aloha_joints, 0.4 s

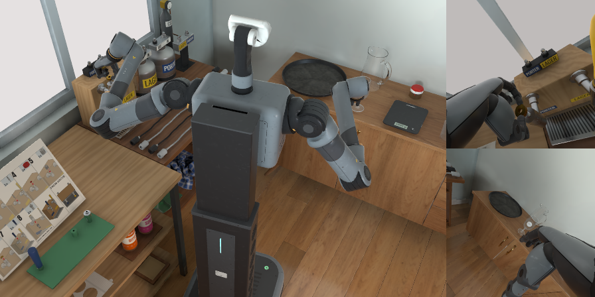R joints -1 37 -1 127 28 -83 22, 512 -324 211, 0 0 -100, 100 0 0, 96, tips 17 -13 122, 29 106 123, 6 107 125, -18 107 121. L joints -31 57 40 120 32 -104 78, 298 655 297, -2 -2 -100, 1 -100 2, 10, tips 17 -27 108, 25 -63 109, 6 -44 66, -13 -42 59. Torso joints 724. Base. Camera -1064 -322 1395, 69 24 -68, 32 -95 -1
[-0.547, 0.996, 0.692, 2.086, 0.565, -1.821, 1.368, 0.11, 0.017, -0.027, 0.108, 0.025, -0.063, 0.109, 0.006, -0.044, 0.066, -0.013, -0.042, 0.059, -0.013, 0.643, -0.022, 2.213, 0.486, -1.451, 0.382, 1.00, 0.017, -0.013, 0.122, 0.029, 0.106, 0.123, 0.006, 0.107, 0.125, -0.018, 0.107, 0.121, 0.724, 0.000, 0.000, 0.000]

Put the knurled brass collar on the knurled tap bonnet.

[-0.553, 0.978, 0.662, 2.083, 0.540, -1.792, 1.380, 0.00, 0.018, -0.029, 0.107, 0.025, -0.059, 0.107, 0.006, -0.044, 0.066, -0.013, -0.042, 0.059, -0.013, 0.644, -0.022, 2.213, 0.486, -1.451, 0.382, 1.00, 0.017, -0.013, 0.122, 0.029, 0.106, 0.124, 0.006, 0.107, 0.125, -0.018, 0.107, 0.121, 0.724, 0.000, 0.000, 0.000]
